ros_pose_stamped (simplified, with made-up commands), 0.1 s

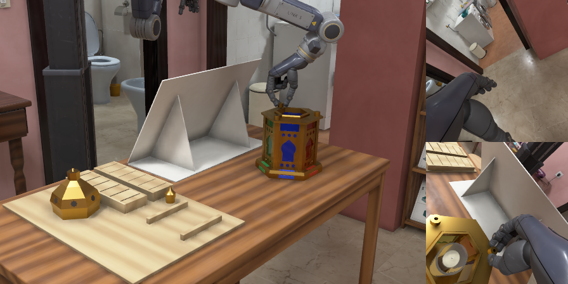R 514 -196 178, 0 0 -100, -96 28 0, 9, tips 15 34 125, 24 59 125, 6 57 126, -10 40 66, -21 40 60. L 244 549 355, 0 0 -100, -50 -86 0, 96, tips 15 12 123, 21 -106 124, 4 -106 125, -13 -107 122, -28 -104 102. Base. Camera 283 -1621 553, 3 94 -33, 100 -3 1
right_pose: {position: {x: 0.5142, y: -0.1963, z: 0.1778}, orientation: {x: 0.601, y: -0.799, z: 0.000, w: 0.001}}
right_gripper: {position: 0.0094}
right_thumb: {thumb_x: 0.0151, thumb_y: 0.0339, thumb_z: 0.1245}
right_index: {index_x: 0.0237, index_y: 0.0592, index_z: 0.1251}
right_middle: {middle_x: 0.0059, middle_y: 0.0572, middle_z: 0.1258}
right_ring: {ring_x: -0.0096, ring_y: 0.0399, ring_z: 0.0657}
right_little: {little_x: -0.0211, little_y: 0.0396, little_z: 0.0595}
left_pose: {position: {x: 0.2437, y: 0.5489, z: 0.3546}, orientation: {x: 0.965, y: -0.261, z: -0.001, w: 0.001}}
left_gripper: {position: 0.0960}
left_thumb: {thumb_x: 0.0151, thumb_y: 0.0120, thumb_z: 0.1231}
left_index: {index_x: 0.0211, index_y: -0.1057, index_z: 0.1242}
left_middle: {middle_x: 0.0040, middle_y: -0.1062, middle_z: 0.1253}
left_ring: {ring_x: -0.0125, ring_y: -0.1069, ring_z: 0.1215}
left_little: {little_x: -0.0281, little_y: -0.1044, little_z: 0.1022}
base: {forward: 0.0000, left: 0.0000, turn_left: 0.000}

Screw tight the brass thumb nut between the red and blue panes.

right_pose: {position: {x: 0.5141, y: -0.1964, z: 0.1777}, orientation: {x: 0.601, y: -0.799, z: 0.000, w: 0.001}}
right_gripper: {position: 0.0000}
right_thumb: {thumb_x: 0.0151, thumb_y: 0.0408, thumb_z: 0.1225}
right_index: {index_x: 0.0236, index_y: 0.0572, index_z: 0.1249}
right_middle: {middle_x: 0.0061, middle_y: 0.0540, middle_z: 0.1239}
right_ring: {ring_x: -0.0096, ring_y: 0.0399, ring_z: 0.0647}
right_little: {little_x: -0.0218, little_y: 0.0395, little_z: 0.0590}
left_pose: {position: {x: 0.2437, y: 0.5487, z: 0.3546}, orientation: {x: 0.965, y: -0.261, z: -0.001, w: 0.001}}
